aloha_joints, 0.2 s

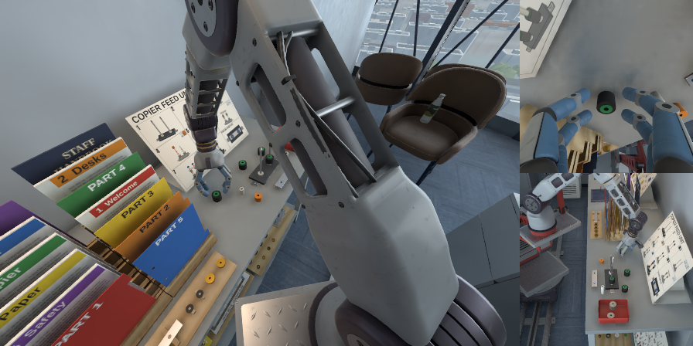R joints -27 45 97 9 54 107, 747 264 40, -31 -1 -95, 6 -100 0, 46, tips 18 -31 147, 18 31 147, -18 31 146, -18 -31 146. Torso joints 363. Head -9 47. Camera 307 177 574, 67 -11 -73, -16 -99 0
[-0.470, 0.790, 1.698, 0.156, 0.945, 1.871, 0.36, 0.018, -0.031, 0.147, 0.018, 0.031, 0.147, -0.018, 0.031, 0.146, -0.018, -0.031, 0.146, 0.363, -0.162, 0.825]

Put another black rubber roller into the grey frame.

[-0.469, 0.816, 1.696, 0.159, 0.919, 1.866, 0.30, 0.018, -0.026, 0.147, 0.018, 0.025, 0.147, -0.018, 0.026, 0.146, -0.018, -0.026, 0.146, 0.363, -0.164, 0.824]
